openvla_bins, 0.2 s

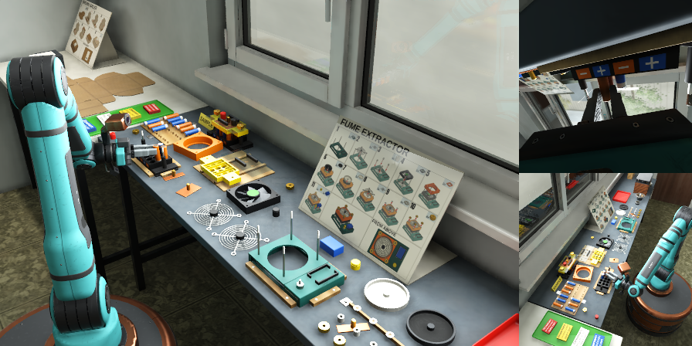R -357 -78 1822, 97 -8 23, -24 -48 84, 17. Base. Camera 894, -2 -87 -49

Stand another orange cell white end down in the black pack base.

128 130 129 128 128 128 0 128 128 128
